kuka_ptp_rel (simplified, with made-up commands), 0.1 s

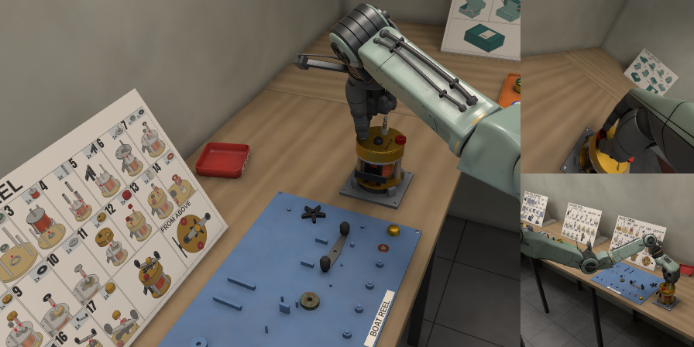R joints -4 47 57 -31 -82 55, 835 -46 124, 1 -1 -100, 60 -80 1, 5, tips 15 38 148, 22 72 149, 8 53 87, -14 50 77. Torso joints 623. Base. Camera 185 474 635, 73 -33 -60, -46 -88 -8

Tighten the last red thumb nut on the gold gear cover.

PTP_REL {A1 0.04, A2 -0.06, A3 0.16, A4 0.05, A5 -0.05, A6 -0.07}
GRIP(12.6)
